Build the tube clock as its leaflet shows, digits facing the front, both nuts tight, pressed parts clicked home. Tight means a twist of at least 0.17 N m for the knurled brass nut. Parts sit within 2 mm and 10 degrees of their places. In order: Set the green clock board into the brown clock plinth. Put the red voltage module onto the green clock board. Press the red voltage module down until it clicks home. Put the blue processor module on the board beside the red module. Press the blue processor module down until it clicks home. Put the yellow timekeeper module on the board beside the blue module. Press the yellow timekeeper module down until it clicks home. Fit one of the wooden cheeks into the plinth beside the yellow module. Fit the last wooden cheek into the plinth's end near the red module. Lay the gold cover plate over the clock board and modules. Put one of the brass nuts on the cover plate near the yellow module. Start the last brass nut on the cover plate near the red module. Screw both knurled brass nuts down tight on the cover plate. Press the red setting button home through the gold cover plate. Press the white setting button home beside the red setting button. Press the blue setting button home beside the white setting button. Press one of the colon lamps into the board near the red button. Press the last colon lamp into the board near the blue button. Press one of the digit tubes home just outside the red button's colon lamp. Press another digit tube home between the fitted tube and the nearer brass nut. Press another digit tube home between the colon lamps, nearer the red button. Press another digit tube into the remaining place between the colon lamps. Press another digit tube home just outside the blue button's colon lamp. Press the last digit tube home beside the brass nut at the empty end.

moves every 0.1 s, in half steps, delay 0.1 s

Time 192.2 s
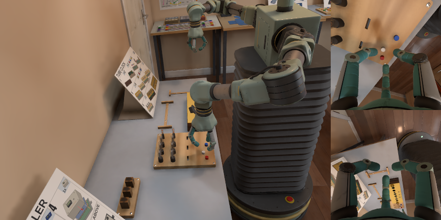C533 R535636612500600500568500426030t500477632i520511633m480511633e583584662 L526669434500600500554500584040t500526647i525486647m475486647e575584390

L504504471500490500500t500496500i495503500m505503500
L504506471500490500500t500495500i495503500m505503500
L504510474499490502500i495502500m505503500
L505512479499492502500t500491497i488506495m511507495
L505510486t500499500i498501500m502501500
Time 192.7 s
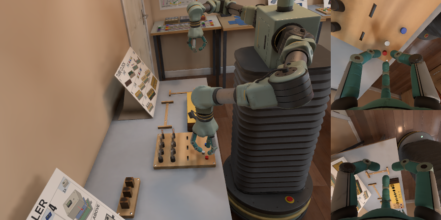C533 R535636612500600500568500426030t500477632i520511633m480511633e583584662 L526671428500600500548500588021t500518646i516490646m484491646e579586389

L503504492500496500500
Li504498502
hold
Lt500501500
hold
L502506501
L502520501
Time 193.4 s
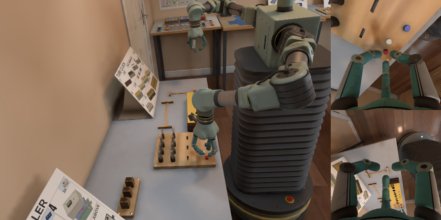C533 R535636612500600500568500426030t500477632i520511633m480511633e583584662 L526672427500600500547500588024t500520647i517490647m483490647e579586388

L502532501
L502536501
L503528500
L503516500
hold
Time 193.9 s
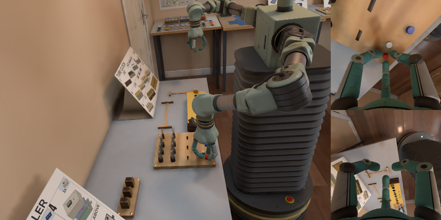C533 R535636612500600500568500426030t500477632i520511633m480511633e583584662 L526678427500600500547500588024t500520647i517490647m483490647e578589389

hold
Lt500495500i496503500m504503500
hold
Lt500495500i495503500m505503500
Lt500495500i495503500m500500499
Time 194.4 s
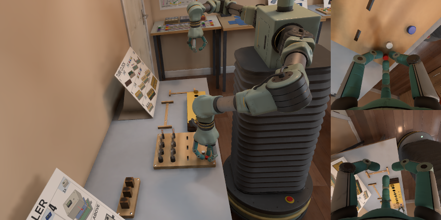C533 R535636612500600500568500426030t500477632i520511633m480511633e583584662 L526678427500600500547500588015t500515647i513492647m487493647e578589389

Lt500495500i495502500m498499500
L502498501t500496498i494503497m507504497
Lt500491494i487508491m516509492
Lt500488492i483511487m520511488
Lt500490495i487507492m515508492
